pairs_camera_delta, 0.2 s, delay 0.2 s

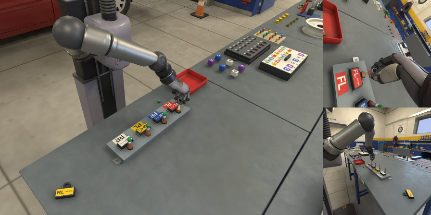R 73 -28 908, -5 73 68, 98 15 -9, 6, tips 12 30 105, 20 51 106, 5 47 105, -9 36 47. Base. Camera 1524, 4 -74 -68

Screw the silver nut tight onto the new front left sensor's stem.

position x=-1 y=+16 z=+14 grip=-6 thumb thumb_x=+0 thumb_y=+8 thumb_z=-3 index index_x=+0 index_y=-6 index_z=-1 middle middle_x=+0 middle_y=-2 middle_z=-1 ring ring_x=+0 ring_y=+0 ring_z=+0 | base forward=+0 left=+0 turn_left=+0.0
